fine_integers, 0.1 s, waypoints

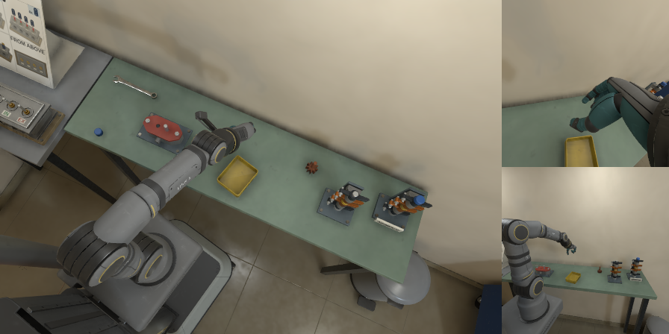R 478 -4 203, 23 33 -92, 82 -57 0, 23, tips 12 15 104, 13 64 106, 5 37 62. Base. Camera 138 -218 1084, 29 13 -95, 58 -81 6
47775,-403,20286,-25743,-13455,-5435,2262,1249,1492,10446,1251,6369,10578,530,3658,6220,0,0,0

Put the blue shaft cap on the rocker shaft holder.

44536,9969,17689,-25645,-13719,-5259,2146,1255,1467,10447,1246,6375,10577,527,3709,6143,92,68,0
